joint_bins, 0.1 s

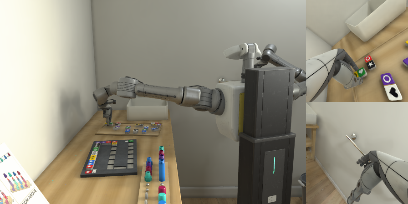R joints 42 82 -2 123 82 -97 44, 547 -423 1061, 0 0 -100, 100 0 0, 104, tips 9 -10 133, 25 112 135, 7 113 135, -11 113 131. L joints 70 90 -81 75 125 -46 -35, 638 634 830, 0 0 -100, -92 39 0, 9, tips 16 -32 134, 17 -69 135, 7 -47 73, -11 -43 65. Torso joints 552. Base. Camera -1227 911 1349, 93 -29 -20, -30 -95 -2

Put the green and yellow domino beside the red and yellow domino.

128 128 128 128 128 128 128 255 128 128 128 128 128 128 128 128 128 128 128 128 129 132 131 130 130 123 124 0 128 128 128 128 128 128 128 128 128 128 128 127 128 128 128 128
